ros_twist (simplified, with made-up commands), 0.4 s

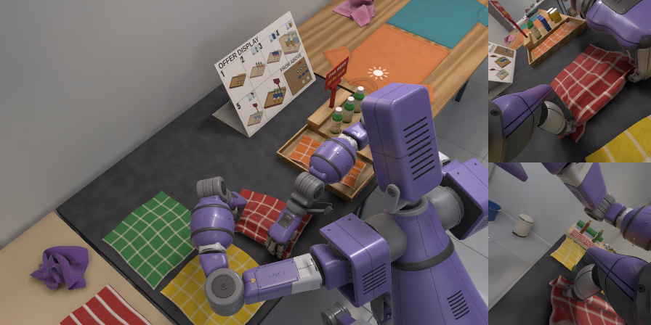R 278 270 19, -9 23 -97, -33 91 25, 0, tips 15 38 125, 21 50 126, 3 47 126, -13 47 122. L 443 340 19, -8 22 -97, -33 91 24, 0, tips 13 -41 125, 21 -53 126, 1 -50 127, -12 -47 122. Base. Camera -282 653 1256, 57 -29 -77, -48 -88 -3

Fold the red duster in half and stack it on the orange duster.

right_twist: {linear: {x: -0.001, y: 0.000, z: 0.003}, angular: {x: -0.04, y: -0.01, z: 0.00}}
right_gripper: {position: 0.000}
right_thumb: {thumb_x: -0.004, thumb_y: -0.027, thumb_z: 0.011}
right_index: {index_x: 0.002, index_y: 0.024, index_z: 0.009}
right_middle: {middle_x: -0.001, middle_y: 0.022, middle_z: 0.006}
right_ring: {ring_x: -0.001, ring_y: 0.017, ring_z: 0.001}
left_twist: {linear: {x: 0.000, y: 0.001, z: 0.002}, angular: {x: -0.01, y: -0.01, z: 0.00}}
left_gripper: {position: 0.000}
left_thumb: {thumb_x: -0.003, thumb_y: 0.031, thumb_z: 0.012}
left_index: {index_x: 0.002, index_y: -0.022, index_z: 0.007}
left_middle: {middle_x: -0.001, middle_y: -0.022, middle_z: 0.006}
left_ring: {ring_x: -0.003, ring_y: -0.016, ring_z: 0.001}
cmd_vel: {linear: {x: 0.000, y: 0.000}, angular: {z: 0.000}}
